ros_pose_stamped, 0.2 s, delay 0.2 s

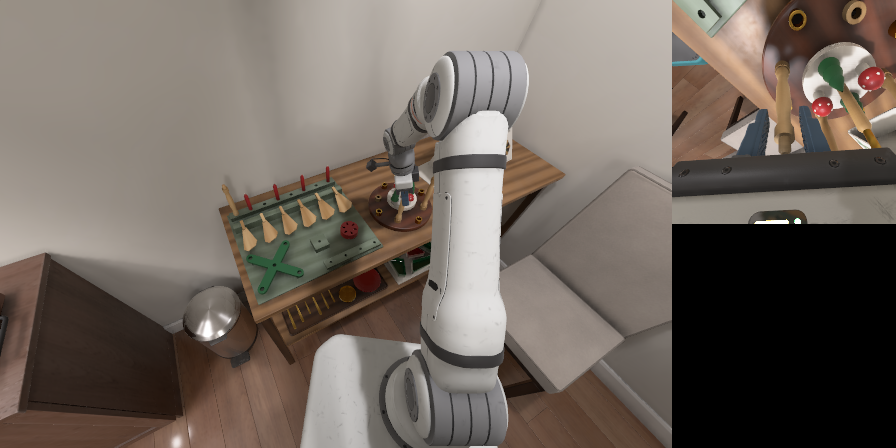R 617 9 143, 1 -26 -97, 100 4 0, 32. Camera -1 159 776, 61 7 -79, 12 -99 0
pose: {position: {x: 0.6167, y: 0.0094, z: 0.1429}, orientation: {x: 0.688, y: 0.714, z: -0.090, w: 0.093}}
gripper: {position: 0.0325}

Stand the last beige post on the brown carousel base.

pose: {position: {x: 0.6149, y: 0.0372, z: 0.1954}, orientation: {x: 0.691, y: 0.712, z: -0.086, w: 0.089}}
